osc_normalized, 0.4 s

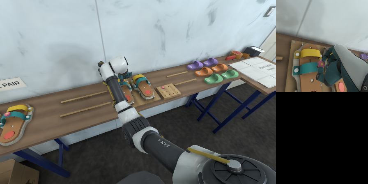R 653 -267 95, 0 0 -100, 80 -61 0, 8, tips 18 30 106, 18 63 108, 6 44 67, -10 41 60, -21 40 54. Base. Head -30 40. Camera 113 -45 583, 60 -38 -71, -49 -87 5

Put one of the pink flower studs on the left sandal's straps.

[-0.017, 0.021, -0.039, 0.000, 0.000, 0.000, 0.89, 0.000, 0.000, 0.000, 0.000, 0.000, 0.000, 0.000, 0.000, 0.000, 0.000, 0.000, 0.000, 0.000, 0.000, 0.000, 0.000, 0.000, 0.000, 0.000, 0.000]
